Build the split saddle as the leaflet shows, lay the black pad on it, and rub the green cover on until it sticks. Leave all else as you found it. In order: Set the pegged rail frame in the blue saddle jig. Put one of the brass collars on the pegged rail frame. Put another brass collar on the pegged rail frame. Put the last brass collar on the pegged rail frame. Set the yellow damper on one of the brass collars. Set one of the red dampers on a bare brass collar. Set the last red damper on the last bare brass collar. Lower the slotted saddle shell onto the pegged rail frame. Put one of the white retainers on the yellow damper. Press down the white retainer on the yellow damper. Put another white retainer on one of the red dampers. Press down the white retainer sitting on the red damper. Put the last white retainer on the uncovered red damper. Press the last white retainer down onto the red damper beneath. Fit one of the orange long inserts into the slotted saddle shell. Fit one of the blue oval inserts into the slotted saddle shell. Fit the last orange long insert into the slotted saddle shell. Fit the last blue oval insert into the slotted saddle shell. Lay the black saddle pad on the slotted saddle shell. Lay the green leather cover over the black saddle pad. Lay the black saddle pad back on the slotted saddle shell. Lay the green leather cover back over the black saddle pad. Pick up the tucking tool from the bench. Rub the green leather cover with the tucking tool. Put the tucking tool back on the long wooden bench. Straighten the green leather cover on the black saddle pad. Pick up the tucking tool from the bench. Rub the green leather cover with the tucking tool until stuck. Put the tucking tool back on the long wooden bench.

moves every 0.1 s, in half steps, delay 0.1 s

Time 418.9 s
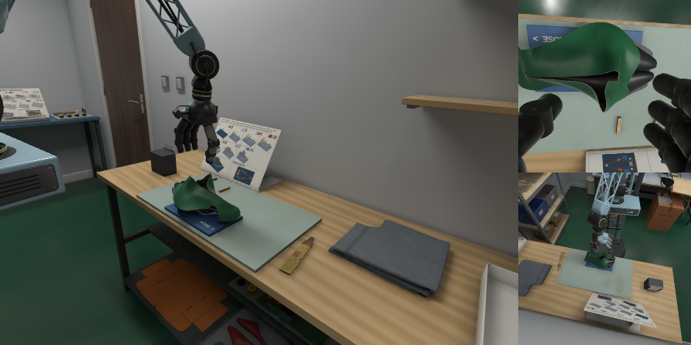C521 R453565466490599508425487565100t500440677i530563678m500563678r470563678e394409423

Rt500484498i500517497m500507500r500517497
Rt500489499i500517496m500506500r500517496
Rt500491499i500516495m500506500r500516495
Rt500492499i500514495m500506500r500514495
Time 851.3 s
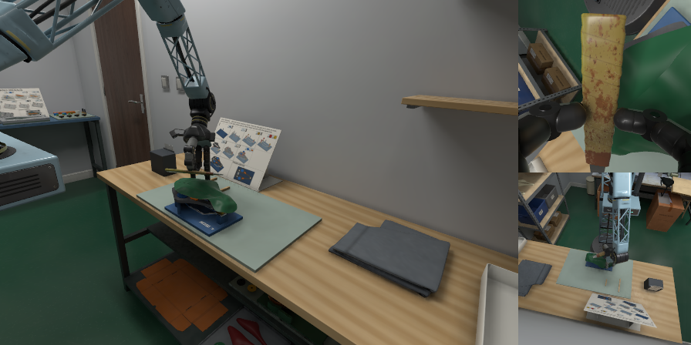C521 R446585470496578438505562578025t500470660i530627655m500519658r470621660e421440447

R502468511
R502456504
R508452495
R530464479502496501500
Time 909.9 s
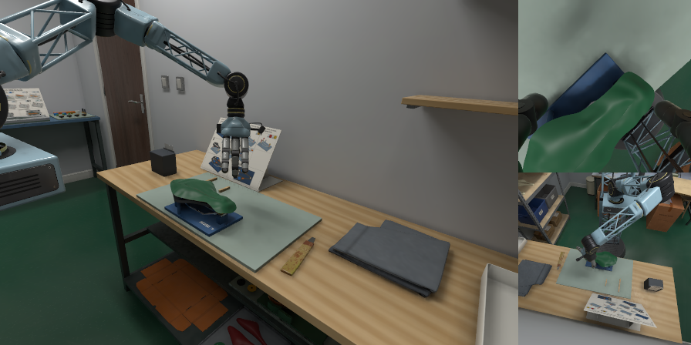C521 R485580466503598479514479403109t500429676i530625657m500561678r470624657e379459479

R520486480511464502500t500508500m500489500
R518488478511464502500t500508500m500489500
R518488478510464504500t500509500m500489495
R520488480508464503500t500509500m500488490
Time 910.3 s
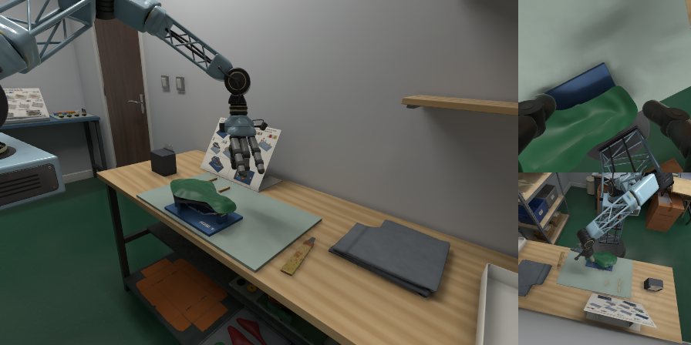C521 R489577462505599488540487410086t500438676i530625657m500547677r470624657e386449471

R523490479508464503500t500510500m500489486e532468468
R520492480507466504500t500509500m500490487e535472468
R521494478507466504500t500509498m500491492e539472465
R522496476505464503500t500510493m500496497
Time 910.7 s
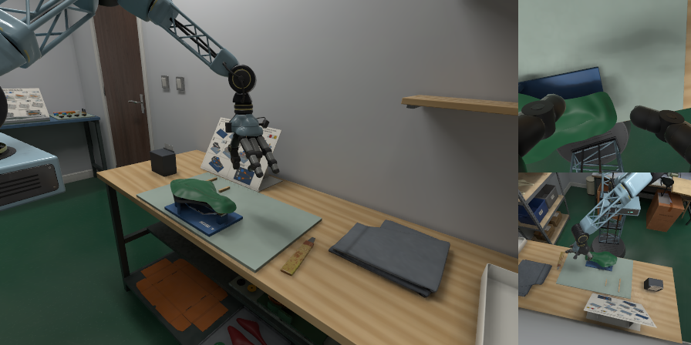C521 R494575458505600494564492423061t500449675i530625657m500533661r470624657e394442464

R522496476505464503500t500511488m500497499
R521498478504464505500t500511484
R522498476502464504500t500510488
R522498473502464504500t500507497m500497499
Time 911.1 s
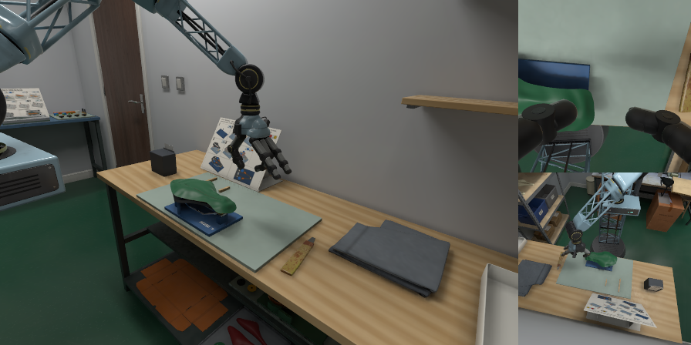C521 R498575453503600498582496444043t500464660i530625657m500530660r470624657e402438456

R521500475502464504500t500503504i500495504m500488496r500496504
R522500476503464502500t500496502i500501500m500500501r500501500
R522502476503466502500t500499498i500501499m500503501
R521502475501466503500t500501497
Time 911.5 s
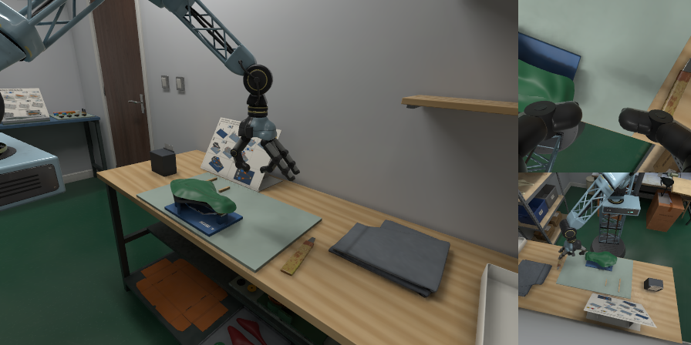C521 R503575447501600500595499468039t500465660i530624657m500527660r470624658e410435449

R522504476501464503500t500503498e529500480
R522504476502464501500t500502499
R521504475500464500500t500502499
R522504473500464500500
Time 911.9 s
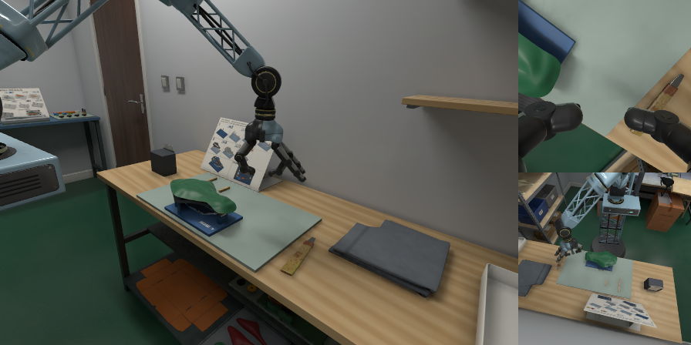C521 R508576442500600500600500495039t500467658i530625657m500529660r470624658e417435445

R522506476499464502500
R522508476501464503500
R521508478502464501500
R522506476501466498500
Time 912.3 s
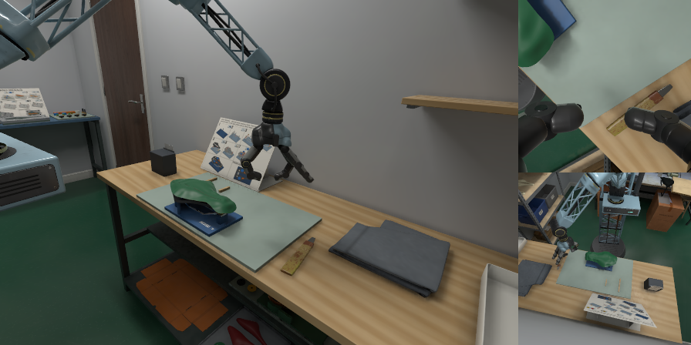C521 R512578437499600500597501523038t500468658i530625657m500529660r470624658e424435439

R519508477500464500500
R518508478500464500500
R521510478500464500500e522504483
R521508478500464500500
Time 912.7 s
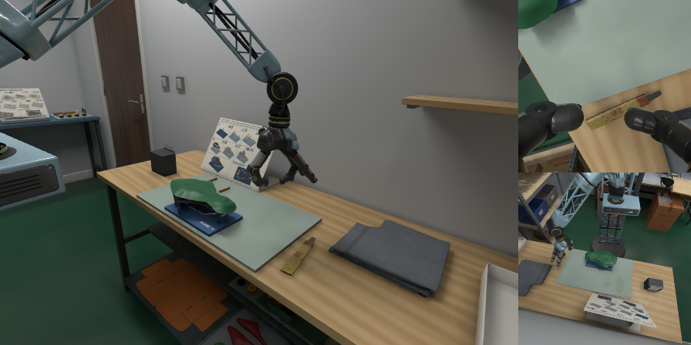C521 R517579432499600500588501548038t500468658i530625657m500529660r470624658e429435434

R520510480500464500500
R518510478501466498500
R517510480501466498500
R517510480501464498500
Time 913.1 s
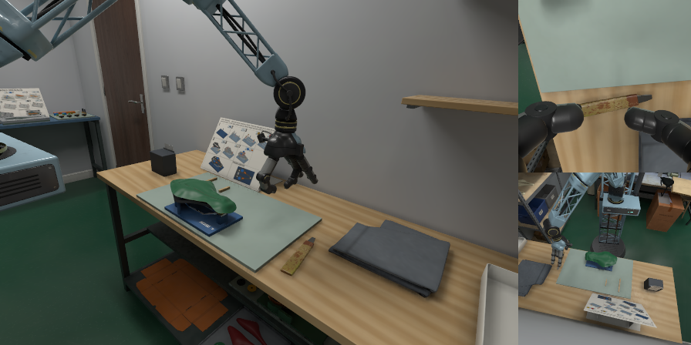C521 R521582428500600500572501570038t500468658i530625657m500529660r470624658e434436429

R519512481501464498500
R519514481503464499500
R517514480503464499500
R515514481503466499500
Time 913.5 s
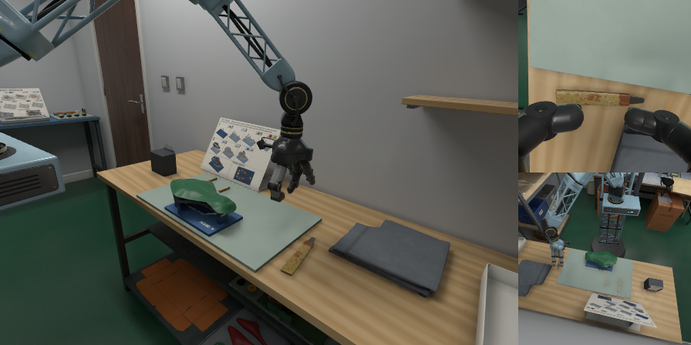C521 R525585423500600501550499587038t500468658i530625657m500529660r470624658e440437423

R513514482504466498500e521506475
R515516484504464498500e522506476
R515518484501464498500e524508473
R515518484501466498500e525508471
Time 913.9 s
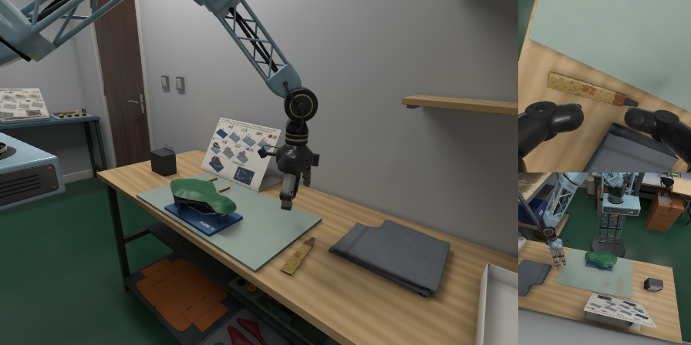C521 R528588420501600502525498597038t500468658i530625657m500529660r470624658e445438417

R514518485503466499500e524510470
R513518487503464499500
R512522484503464499500
R511522486503466499500
